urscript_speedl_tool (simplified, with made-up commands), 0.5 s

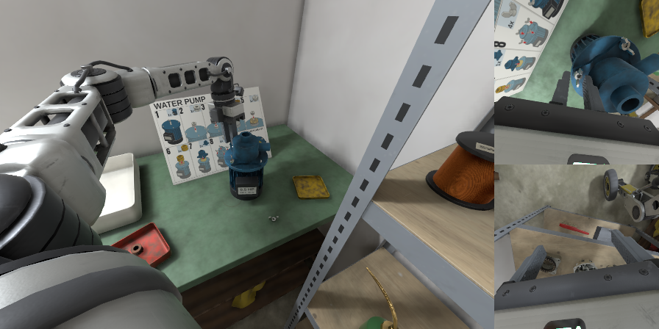R 338 474 -394, 0 100 0, -78 0 63, 110. L -53 337 545, 11 99 -10, 72 -14 -68, 22. Base. Head 39 39. Camera 520, 0 63 78, 100 0 0

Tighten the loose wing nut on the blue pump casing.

right: speedl(in_tool([0.000, 0.000, 0.000, 0.00, 0.00, 0.00]), a=5)
right: rq_move(0)
left: speedl(in_tool([0.015, -0.056, -0.009, 0.27, 0.00, 0.01]), a=5)
left: rq_move(203)
set_base([0.000, 0.000, 0.000])
set_head([0.00, 0.00])
